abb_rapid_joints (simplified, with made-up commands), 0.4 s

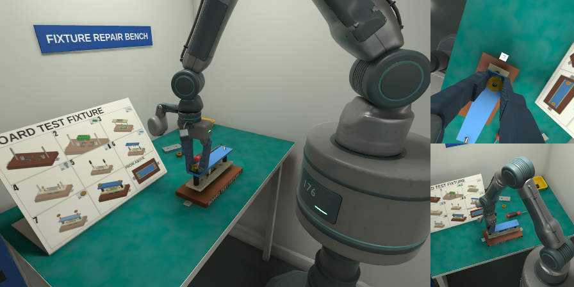R joints 27 37 118 2 24 104, 456 -210 108, 2 0 -100, 74 -67 1, 28. Torso joints 258. Base. Camera 589 408 483, -29 -85 -43, -95 32 0
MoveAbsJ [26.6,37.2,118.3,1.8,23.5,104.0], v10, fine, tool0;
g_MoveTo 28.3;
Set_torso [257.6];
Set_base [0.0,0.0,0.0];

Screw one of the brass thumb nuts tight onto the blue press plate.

MoveAbsJ [27.3,36.7,119.4,0.5,23.5,152.2], v30, fine, tool0;
g_MoveTo 25.1;
Set_base [-0.1,-0.1,0.0];
